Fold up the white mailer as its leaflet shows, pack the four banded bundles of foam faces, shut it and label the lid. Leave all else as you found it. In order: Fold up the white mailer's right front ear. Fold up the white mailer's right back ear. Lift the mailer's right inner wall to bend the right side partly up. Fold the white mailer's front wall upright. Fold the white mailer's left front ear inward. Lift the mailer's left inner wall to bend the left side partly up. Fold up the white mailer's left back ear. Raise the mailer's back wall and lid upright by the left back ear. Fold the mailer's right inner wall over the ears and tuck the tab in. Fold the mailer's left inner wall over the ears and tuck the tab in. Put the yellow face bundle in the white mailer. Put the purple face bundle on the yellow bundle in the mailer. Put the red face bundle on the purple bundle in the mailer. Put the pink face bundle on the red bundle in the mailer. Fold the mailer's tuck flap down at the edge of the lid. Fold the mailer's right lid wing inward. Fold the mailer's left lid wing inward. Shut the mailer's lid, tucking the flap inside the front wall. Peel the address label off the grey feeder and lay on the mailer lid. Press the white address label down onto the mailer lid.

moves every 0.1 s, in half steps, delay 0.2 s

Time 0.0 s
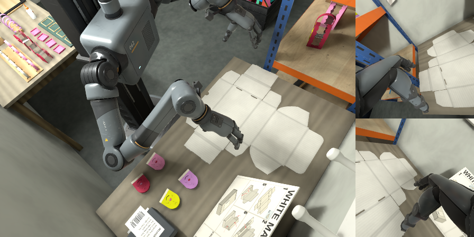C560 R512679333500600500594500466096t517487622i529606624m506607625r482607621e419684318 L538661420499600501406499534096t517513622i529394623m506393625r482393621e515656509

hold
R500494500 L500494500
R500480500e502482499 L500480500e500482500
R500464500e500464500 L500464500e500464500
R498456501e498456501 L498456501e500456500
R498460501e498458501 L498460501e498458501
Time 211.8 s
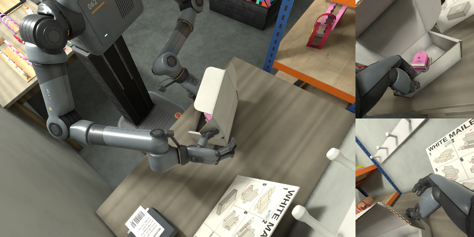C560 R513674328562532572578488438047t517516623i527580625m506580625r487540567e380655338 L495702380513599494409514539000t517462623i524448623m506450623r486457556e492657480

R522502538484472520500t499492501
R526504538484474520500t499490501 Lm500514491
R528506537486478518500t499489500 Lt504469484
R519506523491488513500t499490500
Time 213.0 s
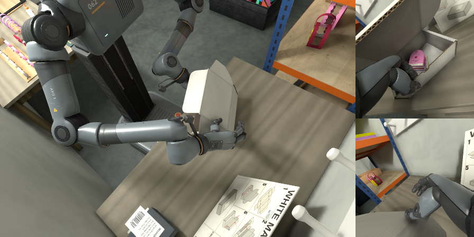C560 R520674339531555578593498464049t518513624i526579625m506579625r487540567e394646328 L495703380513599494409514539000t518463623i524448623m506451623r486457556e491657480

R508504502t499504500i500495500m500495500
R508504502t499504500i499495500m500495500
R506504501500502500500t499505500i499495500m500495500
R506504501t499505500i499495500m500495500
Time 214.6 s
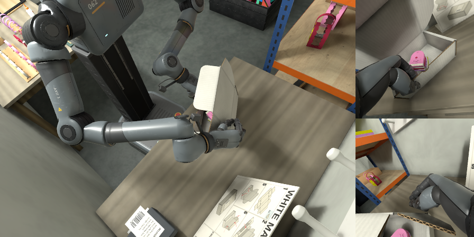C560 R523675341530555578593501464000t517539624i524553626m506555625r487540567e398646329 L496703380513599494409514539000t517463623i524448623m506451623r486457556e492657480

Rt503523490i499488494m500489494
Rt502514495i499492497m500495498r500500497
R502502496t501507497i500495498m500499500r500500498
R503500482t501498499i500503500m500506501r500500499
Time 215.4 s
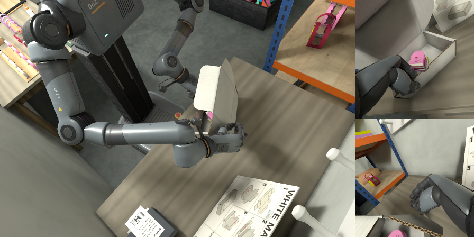C560 R524675336530555578593501464009t517535623i525560626m506561625r487540564e399645328 L496703380513599494409514539000t517462623i524448623m506451623r486457556e492657480

R491502437m500506499 L501508502
R490500435t500497500 L503506501
R491502440 L506504501
R492500450 L507502500
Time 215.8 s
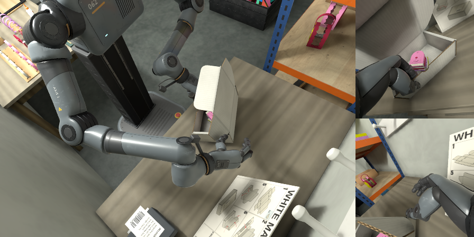C560 R522675322530555578593501464050t517513623i527580625m506580625r487540566e402643327 L496703380513599494409514539000t517462623i524448623m506451623r486457556e492657480

R494502461t500501500 L507502500
R496500472 L503502501500508500500
R497500483 L501502502500516500500
R497498492 L499502503500520500500
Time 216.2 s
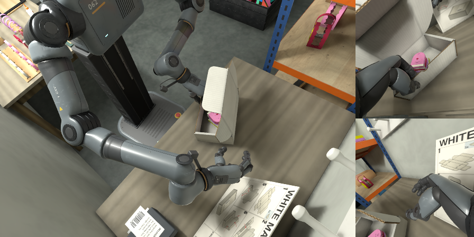C560 R521675312530555578593501464051t517513624i527580625m506580624r487540567e405640326 L497702380513599495409514539000t517462623i524447623m506451624r486457556e492656480

L498502501500522500500t503469485i499516492m500512493
L498502501502522499500
L500502500500520500500e520480513
L500502500500512500500
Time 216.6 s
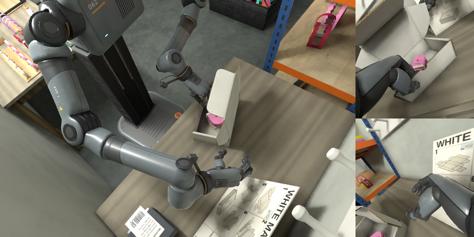C560 R520675310530555578593501464050t517514624i527580625m506580624r487540567e406639325 L497702380512599493415514550000t517461622i524446624m506450624r486457556e495654483

Lt502471485i498519491
hold
hold
R496500500504506495500 L500508500
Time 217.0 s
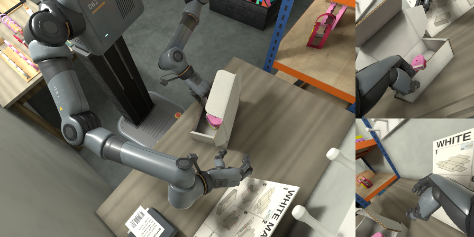C560 R520675310530555578593501464050t517514624i527580625m506580624r487540567e406639325 L497702380511599492420514558000t518461622i524445624m506450624r486457556e497651485

R490500499507512489500 L500514500500502500500
R486502500509516485500 L500520500
R487502499512518481500 L500526500
R488504500512520478500e457534522 L500532500t504470485i499516493m500514491
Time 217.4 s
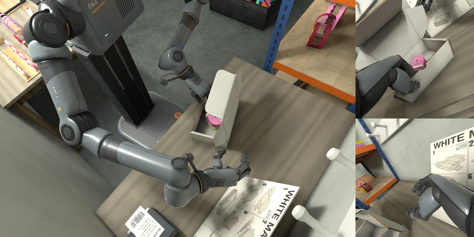C560 R519675311537551578591497459050t517514624i527580625m506580624r487540567e403641326 L497702380512599491420515558000t518461622i524446624m506451624r486457556e497651485

R488506500514520477500e458534527 L500536500
R487506499514520477500e465536534 L500542500
R489506497512520478500 L500546500
R508506495499496506500 L504502495501500502500
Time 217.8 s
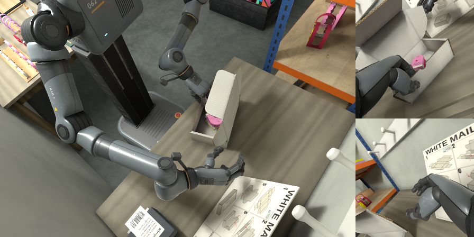C560 R516674311555536575583487446050t517514624i527580625m506580624r487540567e394648331 L497703380512599491420516558000t518460622i524445624m506451623r486457556e497652485

R516506495 L504502495
hold
hold
hold
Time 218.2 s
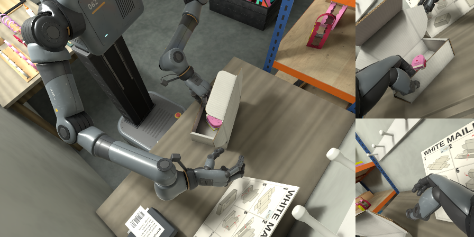C560 R517675310555536575583488445050t517514624i527580625m506580624r487540567e394650332 L498703379512599491420515558000t518460622i524445624m506450623r486457556e497652485

L499504503
R504502500
hold
hold
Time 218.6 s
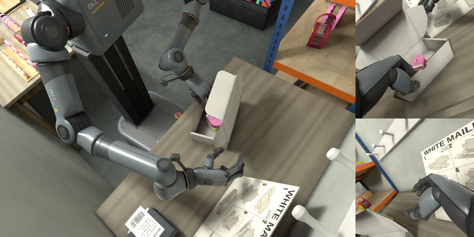C560 R517675311555536575583487445050t517514624i527580625m506580624r487540567e393649332 L497703379512599491420515558000t518460622i524445624m506450623r486457556e497652485

hold
hold
hold
R493500500505508492500
R486500500509516485500
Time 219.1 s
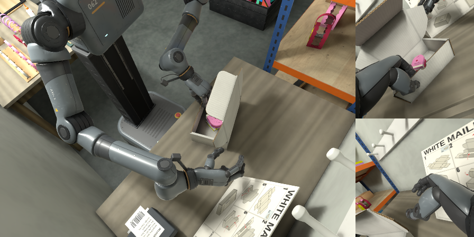C560 R517675311555536575583488445050t517514624i527580625m506580624r487540567e394649332 L497703379512599491420515558000t518460622i524445624m506450623r486457556e497652485

R487502499509512487500
R496500498503504493500
hold
hold
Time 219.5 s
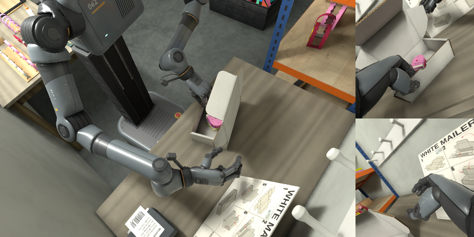C560 R515674311563529572577484439050t517514624i527580625m506580624r487540567e390653336 L497703379512599491420515558000t518460622i524445624m506450623r486457556e497652485

hold
hold
R494500501504508495500 L501510502
R489500502507514489500 L501516502
R484504508510520482500 L499520503
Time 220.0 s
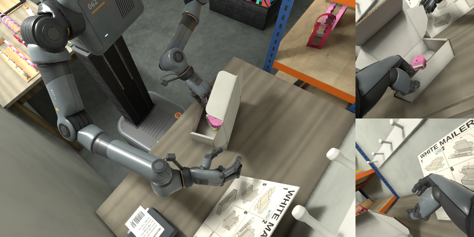C560 R515674310563528572577484439050t517514624i527580625m506580624r487540567e391653336 L497703379512599491420515558000t518460622i524445624m506450623r486457556e497652485

R482504513512522478500 L501526502
R481508522509516487500
R481508531504506495500
R484510538
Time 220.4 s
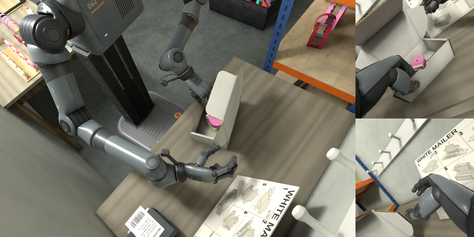C560 R512674312575515564566480428050t517514624i527580625m506580624r487540567e386660345 L497703379513599490420516558000t518460622i524445624m506450623r486457556e496652485

R487510539500498500500
R491506539498496504500t501498500
R498504534496494505500e479494492
R501504521497494502500
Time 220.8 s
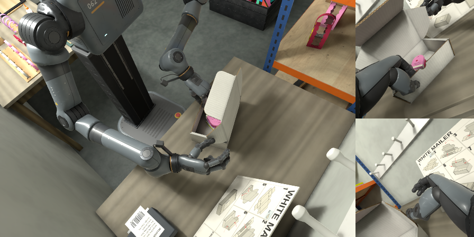C560 R508675319577512563564479426049t516515623i527580625m506580624r487540567e380662351 L497703379513599490420516558000t518460622i524445624m506450623r486457556e496652485

R504504507t501496500
hold
hold
Rt501496500
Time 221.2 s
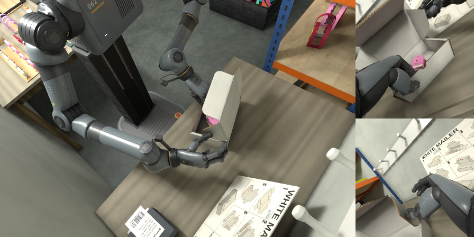C560 R507676324575515565566478428048t517516623i527580625m506580624r487540567e377662350 L497703379513599490420516558000t518460622i524445624m506450623r486457556e496652485

Rt501495501
R506502501498498501500
R508502509493492504500
R512504519487486506500
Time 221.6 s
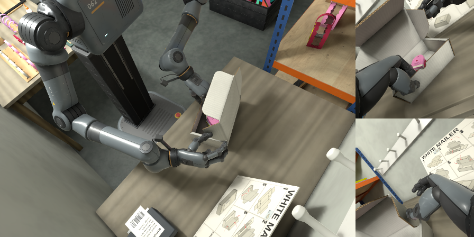C560 R507675324575515565567478429049t517514623i527580625m506580624r487540567e377662350 L497703379513599490420516558000t518460622i524445624m506450623r486457556e496652485

R516502525482482509500
R518502529480480513500
R520500528480478517500
R520500528481478519500
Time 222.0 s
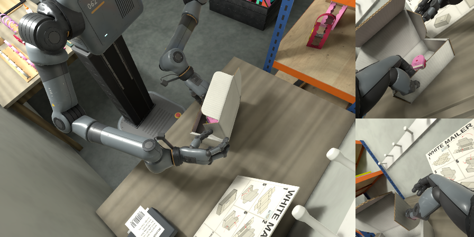C560 R508676328569522569572476435051t517513624i527580625m506580624r487540567e378660346 L497703379513599490420516558000t518460622i524445624m506450623r486457556e496652485

R521500527481480519500
R523500528483480518500t500500499
R527498528485482517500
R525500522488486515500t500501499
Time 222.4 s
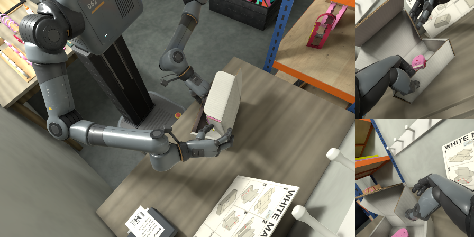C560 R511676335552542574586477454053t517510624i527580625m506580624r487540567e381653336 L497703379513599490420516558000t518460622i524445624m506450623r486457556e496652485

R515500509494494509500t500501500
R506502501t500502500
hold
Rt501502500
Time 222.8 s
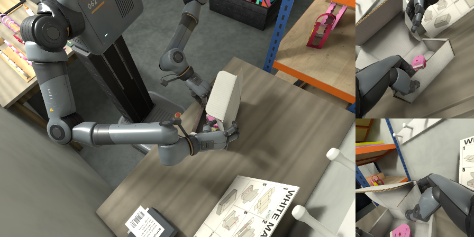C560 R515676340539553575592482464053t517511623i527580625m506580624r487540567e387649331 L497703379513599490420516558000t518460622i524445624m506450623r486457556e496652485

R506504499501500502500t501501500i500495499m500496500
R511502498502500503500m500495500
R515502498501500506500i500495500m500495500e512490490
R517502497503500508500i500496500m500495500e514488489
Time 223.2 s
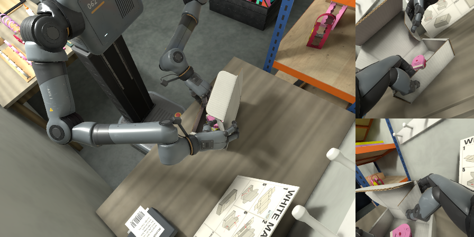C560 R515676340539553575592483464050t516513623i526579625m506580624r487540567e387649331 L497703379513599490420516558000t518460622i524445624m506450623r486457556e496652485

R517502497503500508500i500496500m500495500
R517502497503502508500i500495500m500495500
R517500497503502505500i500496500m500495500
R517502497503500505500i500496500m500495500
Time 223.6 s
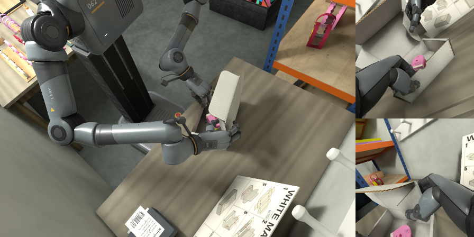C560 R517676340536554576593488464044t517512623i526573624m506573624r487540567e390647329 L497703379513599490420516558000t518460622i524445624m506450623r486457556e496652485

R518502498503500508500t500501500i500496500m500495500
R518502498503500508500i500496500m500495500
R515502498503500508500i500496500m500495500
R515502498503500508500i500496500m500495500
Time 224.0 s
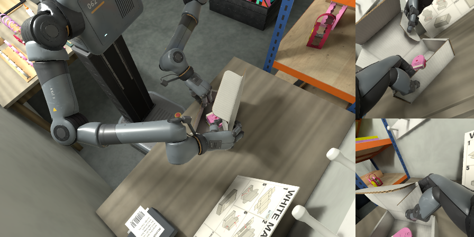C560 R520675340534554577593493464039t517512623i525568624m506567624r487540567e393646328 L497703379513599490420516558000t518460622i524445624m506450623r486457556e496652485

R517502497503500508500i500496500m500495500
R518502498501500506500i500496500m500495500
R515502498503502505500i500496500m500495500
R510502496502502503500i500496500m500495500
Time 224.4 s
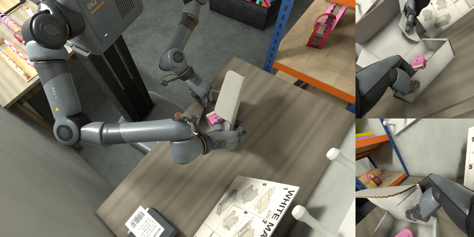C560 R523675340531555578593499464034t516511623i525563624m506561625r487540567e397644328 L497703379513599490420516558000t518460622i524445624m506450623r486457556e496652485

Ri500495500m500495500
Ri500495500m500495500
Ri500495500
Ri500495500
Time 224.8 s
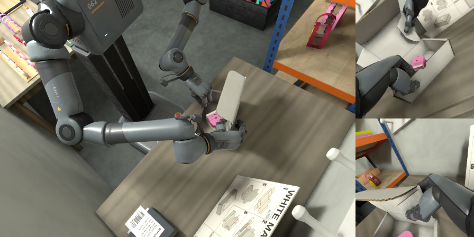C560 R524675340530555578593501464029t516511623i525558625m506555625r487540567e399644327 L497703379513599490420516558000t518460622i524445624m506450623r486457556e496652485

Rt501511500i500498499m500498499
Rt502522498i500494497m500494496r500500498
Rt503532493i499490494m500489493r500500497
Rm500489493
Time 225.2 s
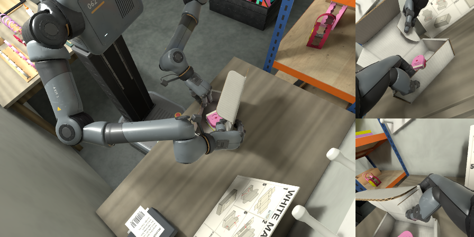C560 R524675340530555578593501463023t516512623i524553625m506551624r487540567e399644327 L497703379513599490420516558000t518460622i524445624m506450623r486457556e496652485

Rt501518495i499492497m500486494r500500497
Rt501516496i499491498r500500497
Rt502520494i499489496m500485492
Rt503525492i499489495m500485491r500500497
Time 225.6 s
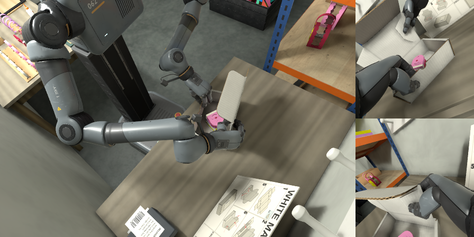C560 R524675340530555578593501464003t517528622i524548622m506548622r487540563e399644327 L497703379513599490420516558000t518460622i524445624m506450623r486457556e496652485

Rt503526491
Rt503530490i499486495m500485491r500501497
hold
Rr500501498
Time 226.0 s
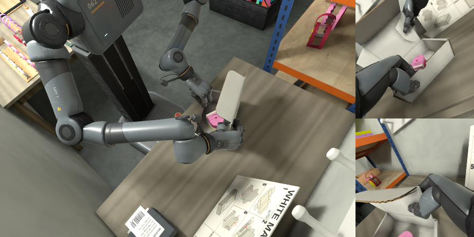C560 R524675340530555578593501464003t517526623i523546622m506546623r487540560e399644327 L497703379513599490420516558000t518460622i524445624m506450623r486457556e496652485

hold
Rt503528491i499489495m500487492r500501499
Rt503531489i499487494m500486491
R503506498r500501499 L501524502t502481492i499511496m500510495
R503512498 L501518502t500495498i500503499m500503499
R503516498 L501512502t500501500i500499500m500499500
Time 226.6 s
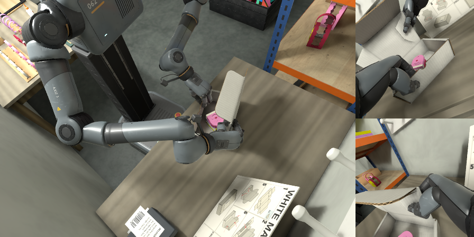C560 R524675340530554578593501463002t516526623i523544623m506545624r487542557e399644327 L497703379513599490420516558000t518460622i524445624m506450623r486457556e496652485

R502520499 L500508500t500502500i500499500m500499500
R503522501 L501494502t500502500i500499499m500499499
R501522502 L502466503t500503500i500498499m500499499e511490503
L504440507498498501500t499507500i501494499m500491499r500501503e516484507
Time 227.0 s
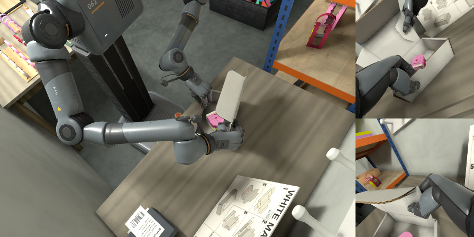C560 R524675339530554579593501463002t517526623i523544623m506545624r486543556e399644328 L497703379512599491420515558000t518461622i524442625m506448624r486457556e496652485

L511422514492494503500t499513501i501489499m500484499r500502506e514482519
L520420521484488505500t499518501i502483499m500478499r500503507e509484532
L530448526478480507500t499519501i502482499m500479500r500502507e496490547
L536478527473476510500t500513501i501490501m500489501e486494553
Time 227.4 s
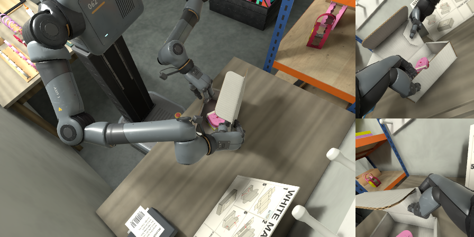C560 R525675339530554579593501463002t517526623i523544623m506545624r486543556e399644328 L498692381511599489419516556015t518468622i525435624m506438623r487458559e499649488

L539492528471476511500r500500503
R498520501 L536496527471476511500t500502500i500501501
L535496525471476511500r500500501
L536496527470476509500
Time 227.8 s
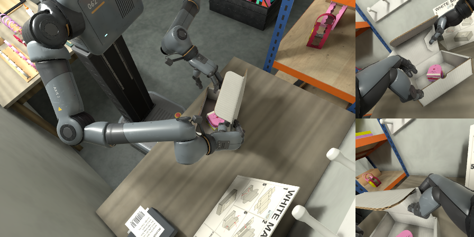C560 R525675339530554578593501463002t516526623i523544623m506545624r486543556e399644328 L505684386508596472410519539050t517486624i527419625m506419624r487460566e497648499

L537498529470476509500
L536498527471476511500e473494543
L536498527471474511500e474494538
L536498527471474511500e469498534
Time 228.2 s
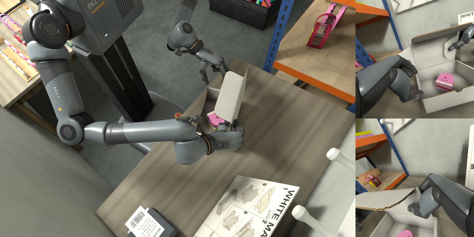C560 R525675339530554578593501464002t516526623i523544623m506545624r486543556e399644328 L512683392508588453404519518050t517486623i527420625m506420624r487460566e490647509

L536498527470476509500e468502532
L535498525470476509500e468502527
L533500526471476511500e465504524
L535498525471476511500e465506520
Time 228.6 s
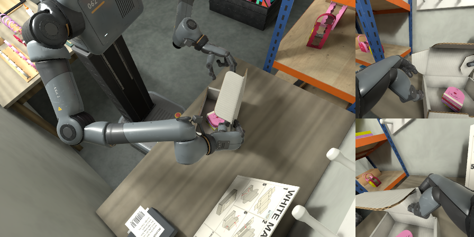C560 R525675339530554578593501463002t516526623i523544623m506545624r486543556e399644328 L519682398512576437401513497050t517486623i527420625m506420624r487460566e484646517

L535498525471474511500e463510516
L535498525471474511500e457514510
L535500525470476509500e437528504
L535498525470476509500e419542492
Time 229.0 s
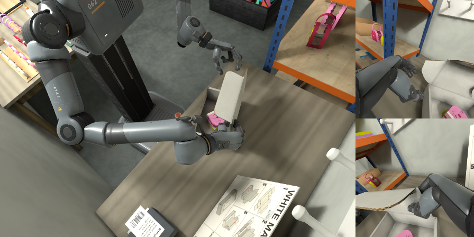C560 R525675339530554578593501463002t516526623i523544623m506545624r486543556e399644328 L526680403519562424403502477050t517486623i527420625m506420624r487460566e477647521

L539498525471474511500e413546479
L549498519471476511500e421548460
L569500504476480508500e449546442
L584500490484484505500e481544429
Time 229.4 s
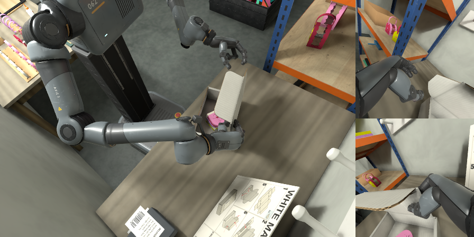C560 R525675339530554578593501463002t516526623i523544623m506545624r486543556e399644328 L534679409530547417409488461050t517486623i527420625m506420624r487460566e462655519

L577498480492492503500e512530436
L561500476e530516458
L544500480e533506474
L530500488500498500500e525502484
